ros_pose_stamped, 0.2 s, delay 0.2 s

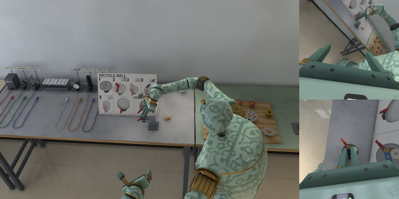R 646 -208 106, 35 35 -87, 67 -74 -2, 11. L 361 323 311, 37 -72 -59, -64 -66 40, 110. Base. Camera -73 882 1433, 38 -63 -67, -88 -48 -5
right_pose: {position: {x: 0.6458, y: -0.2080, z: 0.1056}, orientation: {x: -0.903, y: -0.346, z: -0.233, w: 0.102}}
right_gripper: {position: 0.0113}
left_pose: {position: {x: 0.3607, y: 0.3233, z: 0.3109}, orientation: {x: 0.856, y: -0.254, z: 0.310, w: 0.327}}
left_gripper: {position: 0.1100}
base: {forward: 0.0000, left: 0.0000, turn_left: 0.000}

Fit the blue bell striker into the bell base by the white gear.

right_pose: {position: {x: 0.6462, y: -0.2078, z: 0.0995}, orientation: {x: -0.904, y: -0.345, z: -0.230, w: 0.105}}
right_gripper: {position: 0.0002}
left_pose: {position: {x: 0.3608, y: 0.3230, z: 0.3108}, orientation: {x: 0.856, y: -0.254, z: 0.311, w: 0.326}}
base: {forward: 0.0001, left: 0.0001, turn_left: 0.000}
